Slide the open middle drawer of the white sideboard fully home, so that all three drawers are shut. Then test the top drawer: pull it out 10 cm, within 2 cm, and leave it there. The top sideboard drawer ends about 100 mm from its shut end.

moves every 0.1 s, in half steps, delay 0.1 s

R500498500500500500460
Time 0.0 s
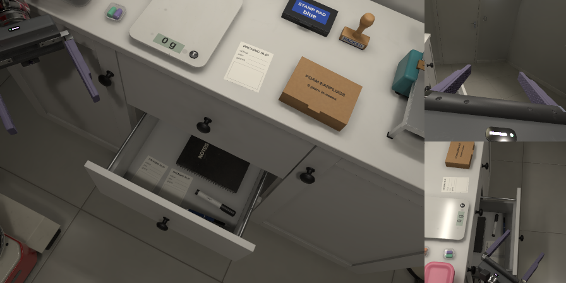C564 R455636318552511415415496447128

R506502492502496506460
R519510479505488515460
R531516468507482520460
R537522463507480526460
R540526463508478528460
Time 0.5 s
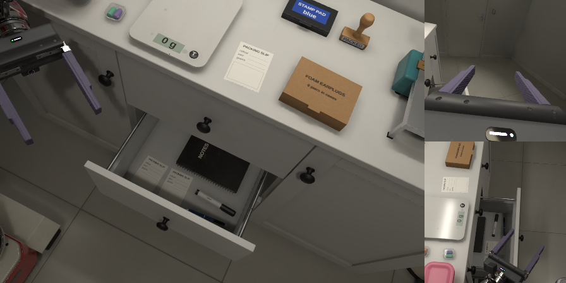C564 R460639313558520421421489439103

R539528466509476529461
R539530469509476529500
R542530472509476529500
R542532475508476528500
R540534476508476528500
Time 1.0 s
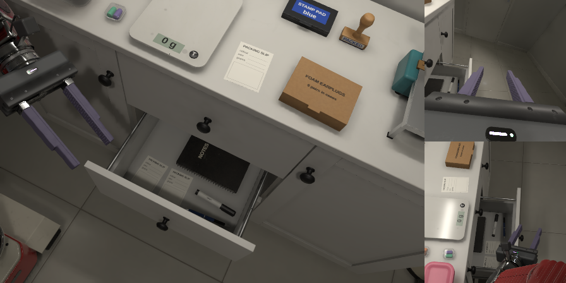C564 R471648305565541436441474423059

R540534479509476529500
R538536480509476529500
R537536481508476528500
R535536480508476528500
R534536481509474526500
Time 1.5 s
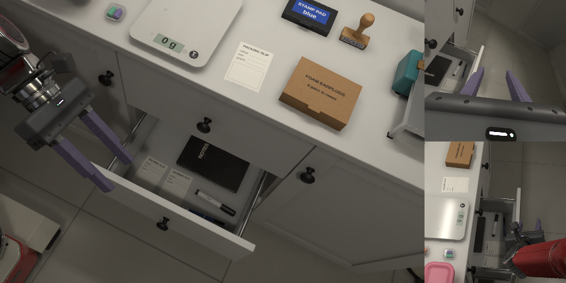C564 R481658299564561454467467411060

R531538481511474525500
R528538481510472523500
R527540479510472523500
R524542476511470522500
R522542476511470519500
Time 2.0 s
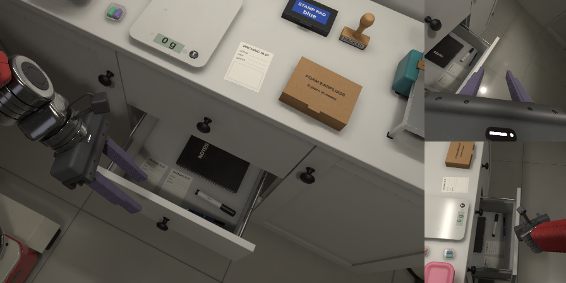C564 R490669294557578475498471404060

R519542476512468516500
R516544476512468516500
R516544476512466514500
R514546477513466509500
R509546477514468507500
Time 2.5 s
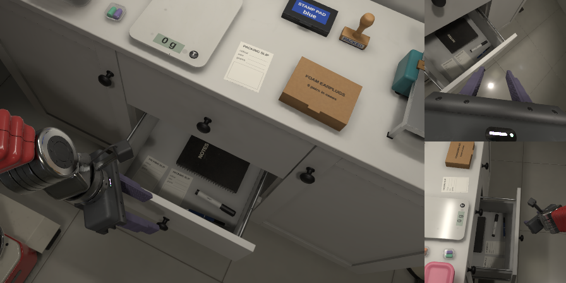C564 R494682288549587499530482406060

R506540479511470504500
R506538482511472501500
R504544483513470497500
R500550484515468495500
R500552487515468493500
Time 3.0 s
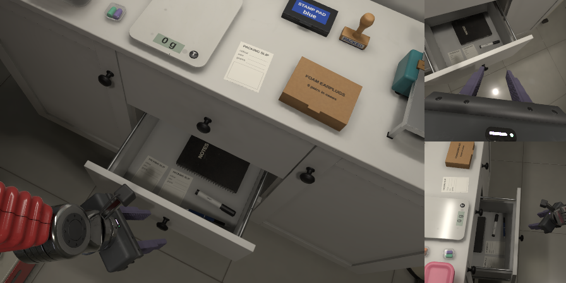C564 R496694282544587522556492417060

R498552491515468490500
R496552498515468487500
R497552505517468486500
R499552514515470484500
R501552520517472483500
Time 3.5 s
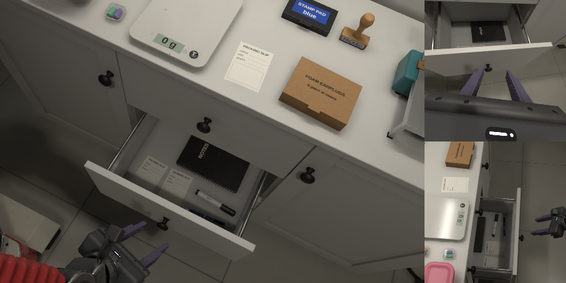C564 R495709282542578547577496437060

R504548529518472481500
R505546533516472481500
R508538533513478484500
R506528529511484488500
R504512517506492492500
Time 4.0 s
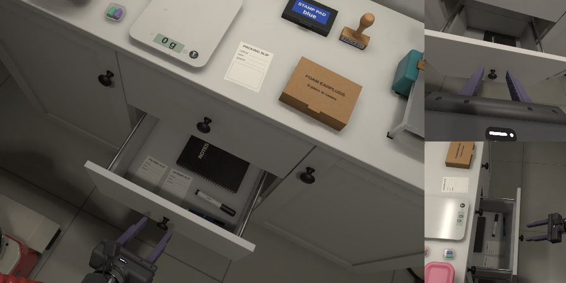C564 R496721289539564566589491456060

hold
R500496500502500499500
hold
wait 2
R500498500
R502500506
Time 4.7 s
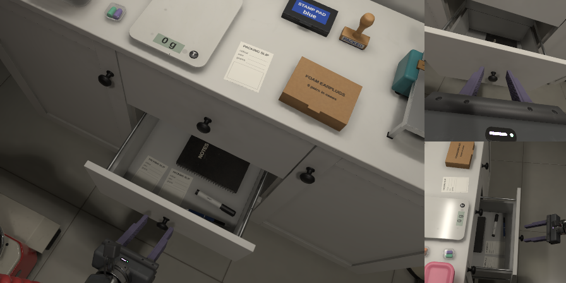C564 R497723291539562568590490458060

R507504518
R511506528
R511506531
R513504534502500499500
R516500537
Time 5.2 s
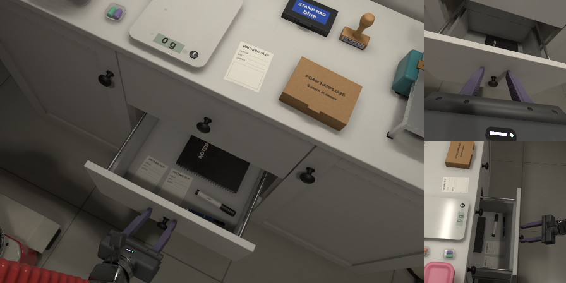C564 R499724297539561569590490458060

R522498547
R528498560502500499500
R533498569
R537498576502500499500
R539498582502500499500
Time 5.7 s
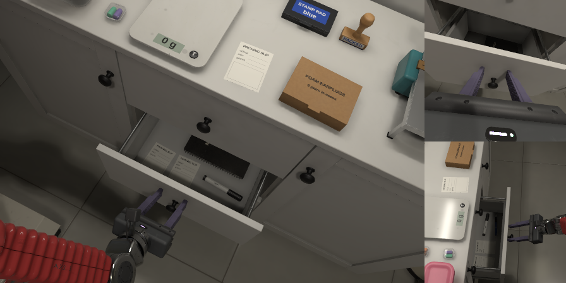C564 R505724311539560570590490458059

R539498582503500497500
R538496581
R537496576
R535496571502500499500
R528496560503500497500
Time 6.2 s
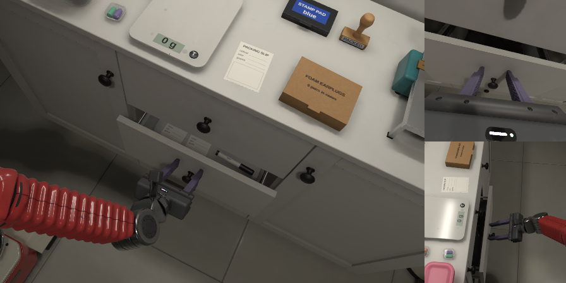C564 R515724332539559570590490458060

R522498547
R516498534
R512498526
R510496521
R507496515502500499500
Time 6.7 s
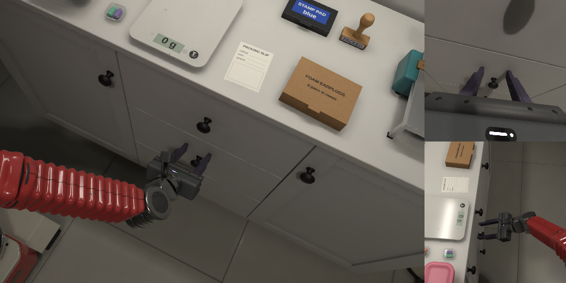C564 R520725343540558571590489458060

hold
hold
R499488496
R490476479
R482454458
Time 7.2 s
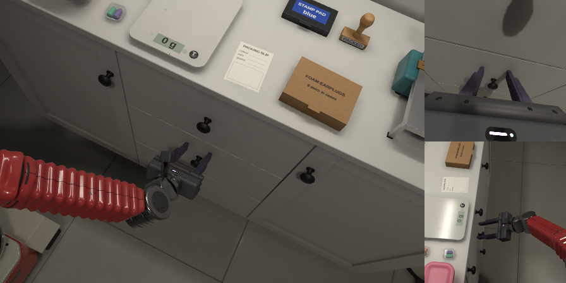C564 R520723342540557571590489458060

R477432449503500500500
R479412452
R483402462
R492394475502498499500
R499394490
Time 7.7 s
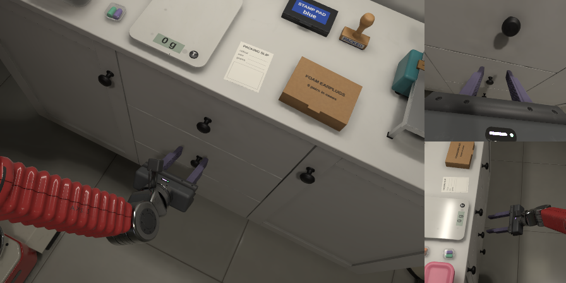C564 R515703330541556572590489457060

R509402513
R516414531501498502500
R518442540
R520466538
R516486534502500499500
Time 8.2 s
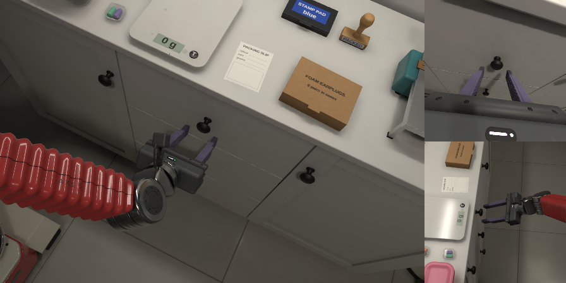C564 R519683336540555573590490458060

R511494525
R506498513
hold
hold
hold
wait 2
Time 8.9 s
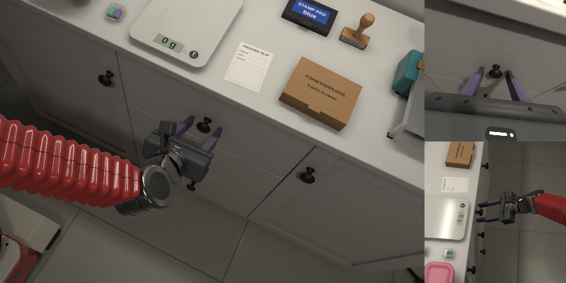C564 R521682341541555573590489458060

R499494498
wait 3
R500498500500500500460
R500498500500500500460
R500498500500500500460
hold
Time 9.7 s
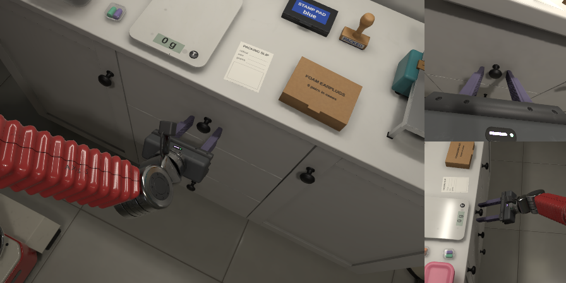C564 R521682340541555573590489458060

hold
R498496501500500500460
R498496501500500500460
hold
hold
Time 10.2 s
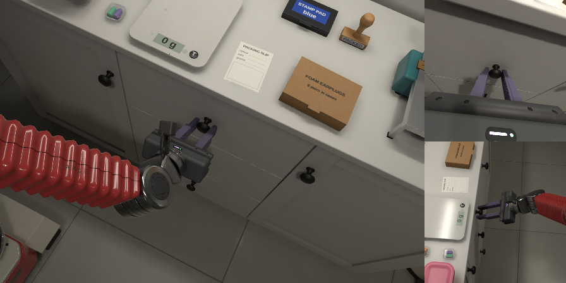C564 R521682341541555573590490458034

hold
R496496495
R493496485
R484496469
R477496452
R469496437
R465496432
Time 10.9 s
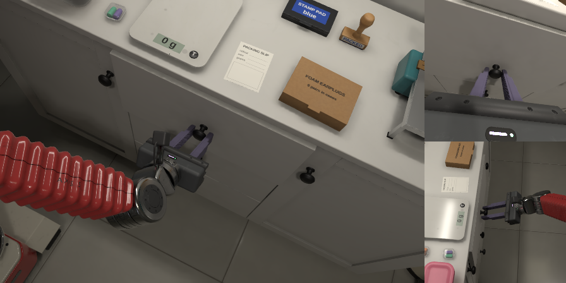C564 R518682334541554573590489458034

R468496435
R472496443
R476496454
R483496468
R490496482
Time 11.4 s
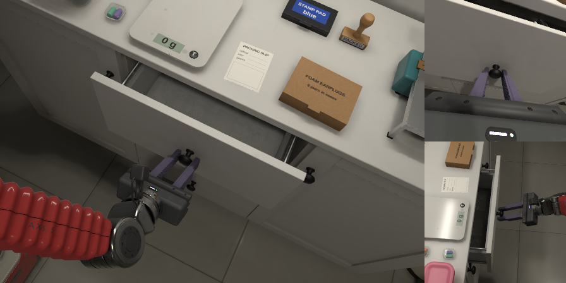C564 R511682319541554573590489458034

R495496491
hold
hold
hold
R499496498501500502512
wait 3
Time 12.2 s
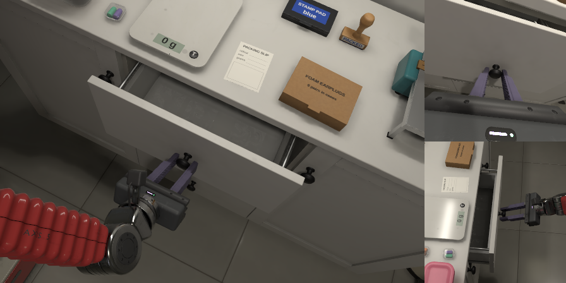C564 R510682318541554573590489458034

hold
hold
R495496494500500500540
R489492481498500501540
R481482463496500501540
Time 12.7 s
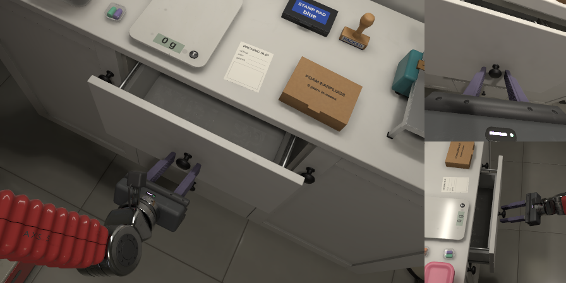C564 R510681317541554573590490458055

R474472448496500501540
R470466438497500503540
R470462438497500503540
R475462450496500501537
R481470466
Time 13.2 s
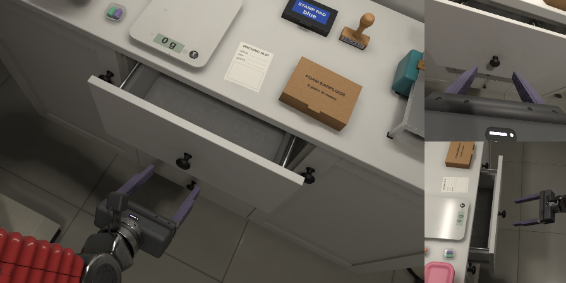C564 R504675303540557571590489457100

R490482479497500503500
R495492491
hold
hold
hold
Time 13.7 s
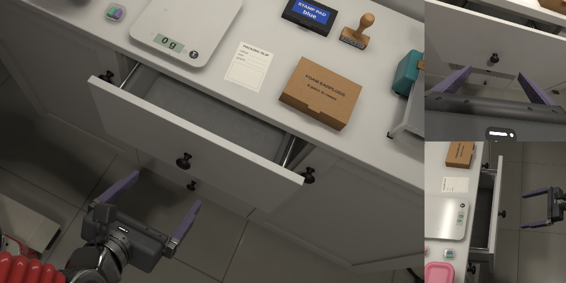C564 R501671298540559570590489458128

hold
hold
hold
hold
hold
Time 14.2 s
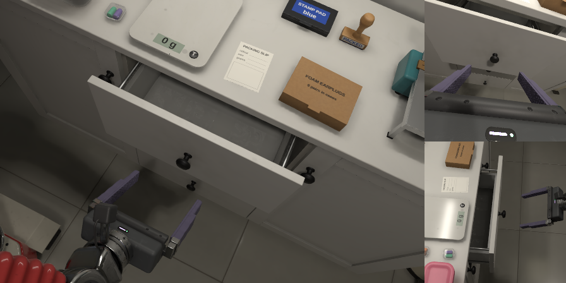C564 R501671298540559570590489458128

hold
hold
hold
hold
hold
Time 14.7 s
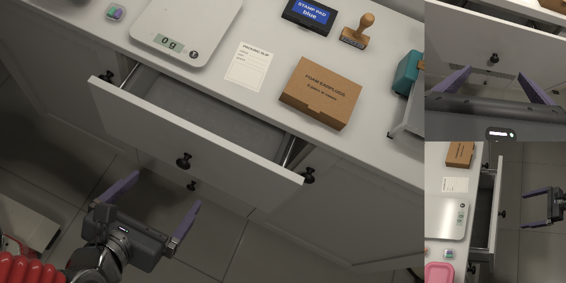C564 R501671298540559570590489458128

done
